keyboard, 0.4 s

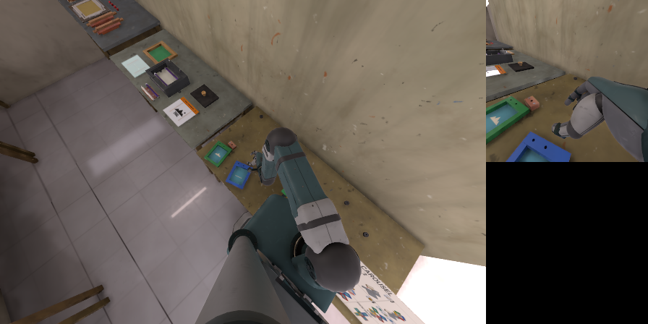R 47 961 399, -54 78 31, 37 -11 92, 29, tips 15 16 124, 15 77 126, 7 44 74. Base. Camera 1901, 0 93 36, 100 0 0

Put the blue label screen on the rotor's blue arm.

> a30 r10 s8 k2 e3 j8
